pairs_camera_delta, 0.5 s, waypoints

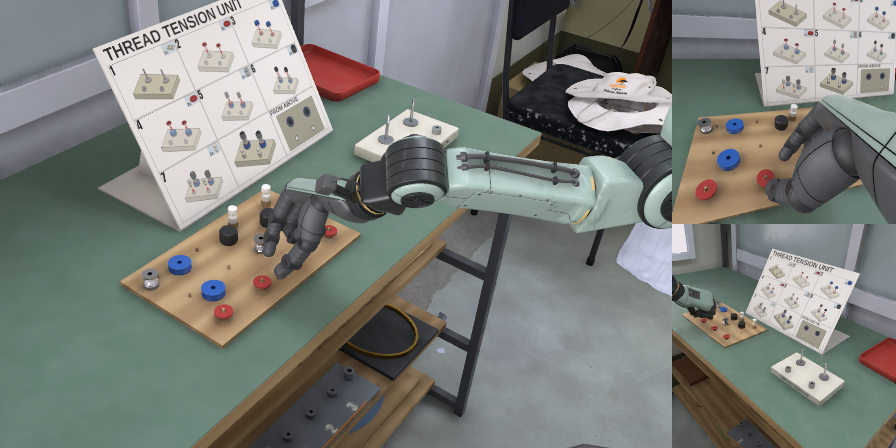R -82 46 1049, -50 79 35, -39 -56 73, 15, tips 20 32 149, 21 80 150, 8 53 89, -13 49 80. Camera 721, 6 -80 -59

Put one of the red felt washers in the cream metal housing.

position x=-19 y=+26 z=+8 grip=+4 thumb thumb_x=+0 thumb_y=-2 thumb_z=+0 index index_x=+0 index_y=+2 index_z=+0 middle middle_x=+0 middle_y=+0 middle_z=+0 ring ring_x=+0 ring_y=+0 ring_z=+1
